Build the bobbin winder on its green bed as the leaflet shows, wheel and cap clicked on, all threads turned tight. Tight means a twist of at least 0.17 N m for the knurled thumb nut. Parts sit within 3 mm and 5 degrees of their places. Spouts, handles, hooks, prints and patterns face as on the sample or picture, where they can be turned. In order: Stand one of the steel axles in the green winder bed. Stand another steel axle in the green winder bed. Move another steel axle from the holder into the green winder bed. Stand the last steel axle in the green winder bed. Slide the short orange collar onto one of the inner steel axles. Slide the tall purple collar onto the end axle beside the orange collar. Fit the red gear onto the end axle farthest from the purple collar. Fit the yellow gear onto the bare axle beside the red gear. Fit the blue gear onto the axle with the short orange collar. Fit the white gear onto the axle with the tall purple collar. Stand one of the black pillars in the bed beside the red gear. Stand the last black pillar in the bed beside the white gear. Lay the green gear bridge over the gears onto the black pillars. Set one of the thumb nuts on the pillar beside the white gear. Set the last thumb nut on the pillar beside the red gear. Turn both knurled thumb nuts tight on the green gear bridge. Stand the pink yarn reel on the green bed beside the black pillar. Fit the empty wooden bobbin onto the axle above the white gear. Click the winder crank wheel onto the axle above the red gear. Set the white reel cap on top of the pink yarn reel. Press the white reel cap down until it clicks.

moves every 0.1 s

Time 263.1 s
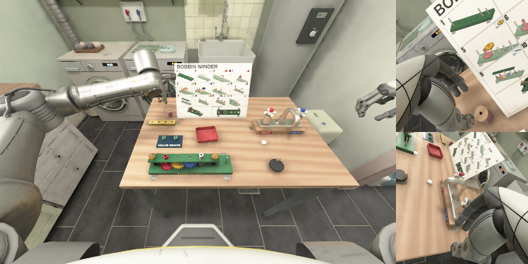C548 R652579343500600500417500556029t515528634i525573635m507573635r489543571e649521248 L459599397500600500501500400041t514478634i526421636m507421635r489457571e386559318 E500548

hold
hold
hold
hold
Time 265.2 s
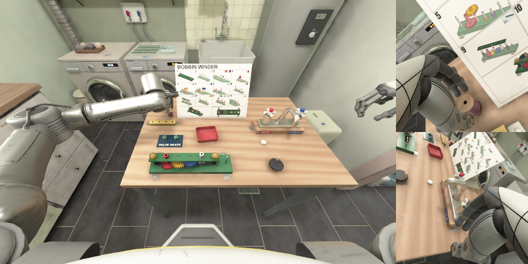C548 R653579344500600500417500556029t515528634i525573635m507573635r489543571e650522250 L459619398500600500501500400041t514478634i526421636m507421635r489457571e387570318 E500548

L499517499e503508500
L499512499e502504500
L499505499
hold
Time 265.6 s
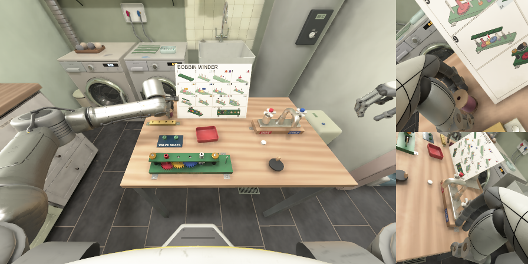C548 R653580344500600500417500556029t515528634i525573635m507573635r489543571e650522250 L458624398500600500501500400041t514478634i526421636m507421635r489457571e387573317 E500548

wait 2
Lt500498501i500504500m500504500
Lt501496501i500506500m500505500
Lm500505500
Lt501495500i500506500m500505500
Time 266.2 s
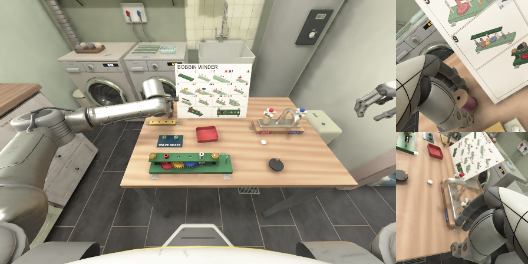C548 R653580344500600500417500556029t515528634i525573635m507573635r489543571e650522250 L458624398500600500501500400033t514475634i526426636m507426635r489457571e387573317 E500548

Lt501495500i500506500m500505500
Lt501495500i500506500m500505500
Lt501495500i500506500m500505500
L499498499t500498500i500506500m500505500
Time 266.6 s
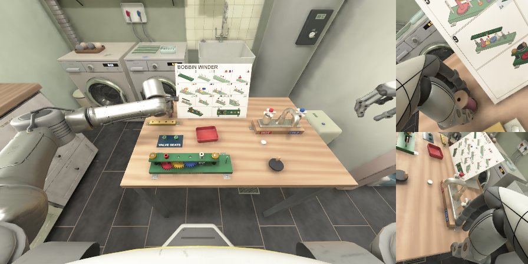C548 R653580344500600500417500556029t515528634i525573635m507573635r489543571e650522250 L458624398500600500501500400022t515470635i526432636m507431636r489457571e387573317 E500548

L499491499t500500499i500501500m500505500
L500481499t501494499i499503499m500501499
L501466497t501488497i499504498m500502498r500499498
L503455494500501500500t501488497r500500497
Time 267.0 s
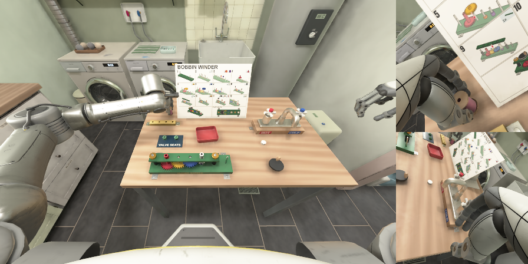C548 R653580344500600500417500556029t515528634i525573635m507573635r489543571e650522250 L459616398500600500501500400021t515470634i526433636m507433635r489457571e387569318 E500548

L509451487500509500500t501489497i499505498m500503498r500500497
L517455479500520500500t501490498i499506498m500504498r500500497e493471500
L523466471500529500500t501490498i499507498m500505498r500500497
L528477466500534500500t501488497i499508498r500500497
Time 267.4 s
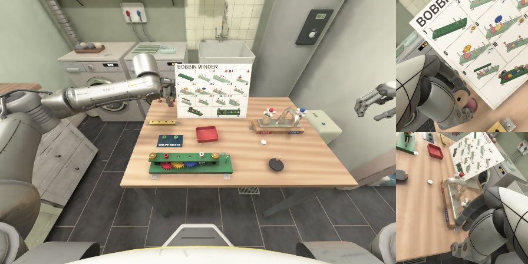C548 R653579344500600500417500556029t515528634i525573635m507573635r489543571e650522250 L465598390500600501477501403020t515469634i526433636m507432635r489456566e383558318 E500548

L531488463499536500500t501488497r500499497
L533495461499536499500t501488497i498507498r500499497
L534499460499537499500t501488497r500499497
L533499460499537499500t501488497r500499497
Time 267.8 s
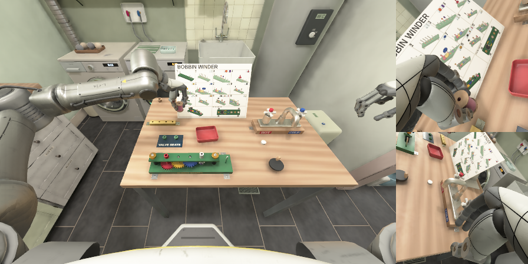C548 R653579344500600500417500556029t515528634i525573635m507573635r489543571e650522250 L479595375499600501432500427019t515469634i526433636m507433635r489455563e383556317 E500548

L534499460499537499500t501488497
L534499460500537499500t501488497r500499499
L534500460500537499500t501488497r500499499
L534500460499537500500t501488497
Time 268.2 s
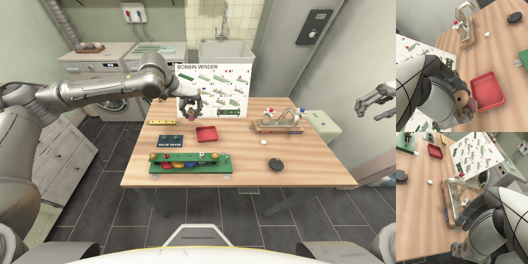C548 R653579344500600500417500556029t515528634i525573635m507573635r489543571e650522250 L493595359500600501404500471020t515469634i526433636m507433635r489454561e387555321 E500548

L534500459499537500500t501488497
L534500460499536500500t501488497
L534500460499536499500t501488497
L534499460499536499500t501488497
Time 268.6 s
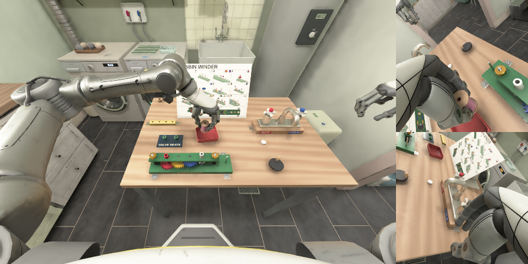C548 R653579344500600500417500556029t515528634i525573635m507573635r489543571e650522250 L508595343500600501403499522019t515469634i526433636m507433635r489454560e400555328 E500548

L534501459499535500500t501488497e547502518
L534503460500531500500t501488497
L532509461500519500500t501488497
L528515465t501488497
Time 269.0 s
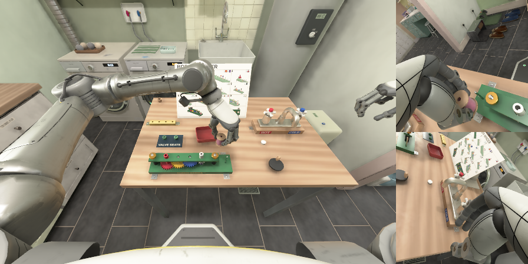C548 R652579344500600500417500556029t515528634i525573635m507573635r489543571e649522250 L522597327500600501420499560019t515469634i526433636m507433635r489454560e418557334 E500548

L519518476t501488497
L509517487t500488497
L502511495t500488497i499507498
Lt500488497
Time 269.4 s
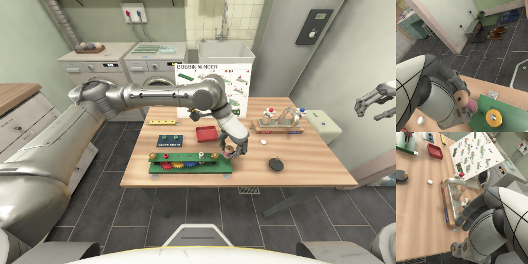C548 R652579344500600500417500556029t515528634i525573635m507573635r489543571e650522250 L528604321500600501420499560019t515469634i526433636m507433635r489454560e423561335 E500548

L499499499500500499500t500488497
Lt500488497
L499500499499500500500t500488497
L500502499498500501500t500488497
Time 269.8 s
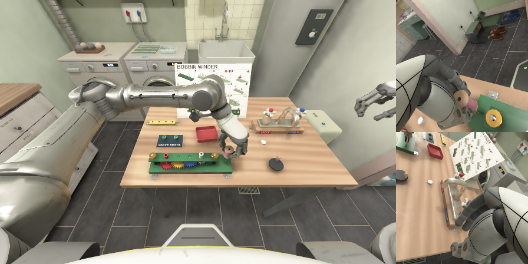C548 R652579344500600500417500556029t515528634i525573635m507573635r489543571e650522250 L528604321500600500420500560019t515469634i526433636m507433635r489454560e422561335 E500548

L501503499496500503500t500488497
L500503499t500488497
L499503499t500488497
L499504499t500488497
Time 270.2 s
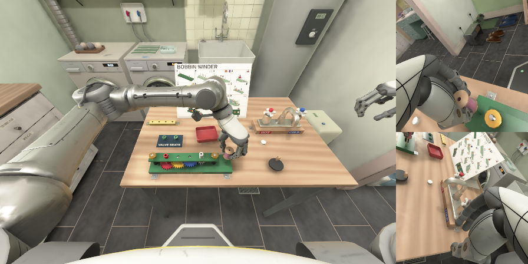C548 R652579344500600500417500556029t515528634i525573635m507573635r489543571e649522250 L528606320497600496420500560019t515469634i526433636m507433635r489454560e424562335 E500548

L499504499t500488497
Lt500488497
Lt500488497
Lt500488497
Lt500488497
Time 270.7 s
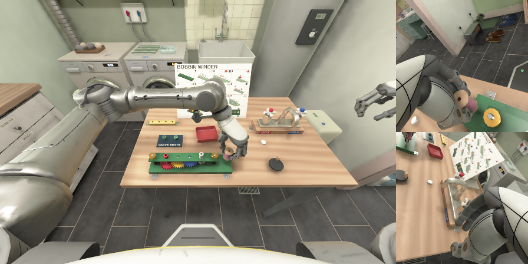C548 R652579344500600500417500556029t515528634i525573635m507573635r489543571e650522250 L528607320497600496420500560019t515469634i526433636m507433635r489454560e424563335 E500548

L499500499t500488497
L499503499500503500500t500488497m500504499
L499507499500507500500t500488497
L499512499500513500500t500488497
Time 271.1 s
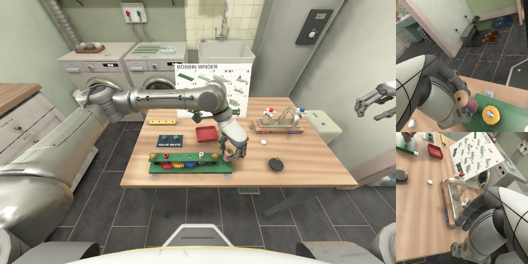C548 R652579344500600500417500556029t515528634i525573635m507573635r489543571e650522250 L528609321497600497425500566019t515469634i526433636m507433635r489454560e425564335 E500548

L499517499500517500500t500488497
L499519499500516500500t500488497
L499519498500512500500t500488497
L499514499500506500500t500488497
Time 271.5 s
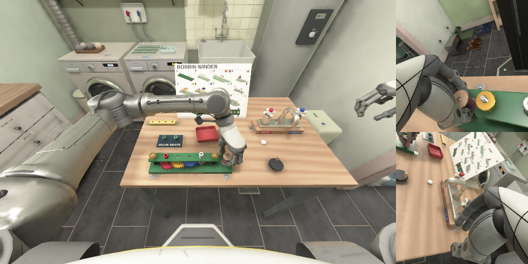C548 R652579344500600500417500556029t515528634i525573635m507573635r489543571e649522250 L528617320497600497439500580020t515469634i526433636m507433635r489454560e430569335 E500548

L499509499t500488497
L499504499t500488497
L499501499501500500500t500488497
Lt500488497
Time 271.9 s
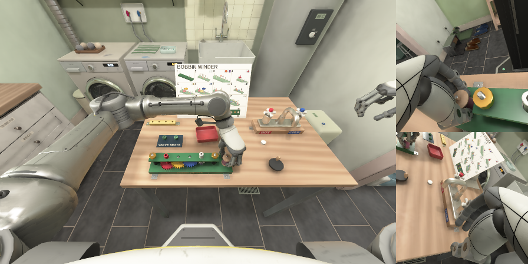C548 R652579344500600500417500556029t515528634i525573635m507573635r489543571e650522250 L528619320496600497440500580019t515469634i526433636m507433635r489454560e431570335 E500548

Lt500488497
Lt500491498i499505498m500503499
Lt500497500i500502500m500501500
L499500499500501500500t500501500i500499500m500499500
hold
L499500499500500500500t500501500i500499500m500499500
